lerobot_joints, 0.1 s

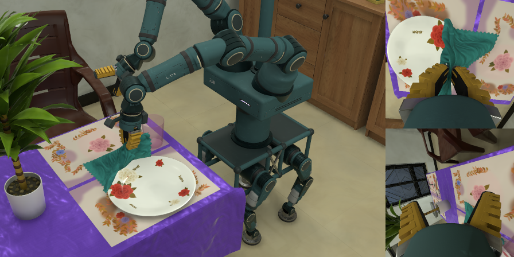R joints -12 37 -4 112 51 -38 36, 667 -159 205, 81 -21 -56, -56 1 -82, 85. L joints -2 61 7 51 -29 64 14, 750 149 162, 15 -1 -99, -2 -100 1, 5. Torso joints 12. Camera 1327 1264 1109, -49 -65 -58, -80 60 0
{"right_j1.pos": -11.8, "right_j2.pos": 36.9, "right_j3.pos": -4.4, "right_j4.pos": 112.0, "right_j5.pos": 50.6, "right_j6.pos": -37.9, "right_j7.pos": 36.3, "right_grip.pos": 97, "left_j1.pos": -1.5, "left_j2.pos": 61.4, "left_j3.pos": 6.8, "left_j4.pos": 50.8, "left_j5.pos": -29.2, "left_j6.pos": 63.6, "left_j7.pos": 14.1, "left_grip.pos": 6, "t1.pos": 12.3}

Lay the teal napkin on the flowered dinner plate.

{"right_j1.pos": -11.8, "right_j2.pos": 36.9, "right_j3.pos": -4.4, "right_j4.pos": 112.0, "right_j5.pos": 50.6, "right_j6.pos": -37.9, "right_j7.pos": 36.3, "right_grip.pos": 97, "left_j1.pos": 2.5, "left_j2.pos": 59.6, "left_j3.pos": 6.5, "left_j4.pos": 53.3, "left_j5.pos": -28.9, "left_j6.pos": 63.7, "left_j7.pos": 11.5, "left_grip.pos": 7, "t1.pos": 12.5}
